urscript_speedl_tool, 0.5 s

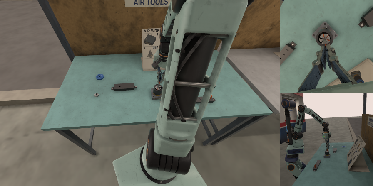R 124 497 503, 2 100 5, -91 0 42, 2. Camera 624, 0 78 63, 100 0 0

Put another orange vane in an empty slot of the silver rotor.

speedl(in_tool([0.002, 0.000, 0.038, 0.00, 0.04, 0.03]), a=5)
rq_move(255)
